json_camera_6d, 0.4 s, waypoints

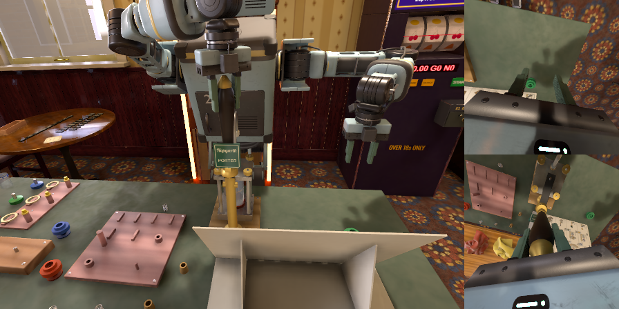R -15 -116 576, 4 88 47, 92 -22 32, 40. L 384 13 753, 4 88 47, 98 5 -19, 50. Base. Camera 1346, -5 -88 -47
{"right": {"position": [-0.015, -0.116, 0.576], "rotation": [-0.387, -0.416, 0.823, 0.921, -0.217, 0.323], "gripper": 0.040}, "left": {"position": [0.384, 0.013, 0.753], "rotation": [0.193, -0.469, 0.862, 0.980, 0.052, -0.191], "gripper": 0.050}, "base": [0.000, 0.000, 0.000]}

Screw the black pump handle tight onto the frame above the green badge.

{"right": {"position": [-0.015, -0.112, 0.578], "rotation": [-0.383, -0.424, 0.821, 0.923, -0.216, 0.319], "gripper": 0.001}, "left": {"position": [0.383, 0.012, 0.753], "rotation": [0.190, -0.475, 0.859, 0.981, 0.050, -0.189], "gripper": 0.050}, "base": [-0.001, 0.000, 0.000]}
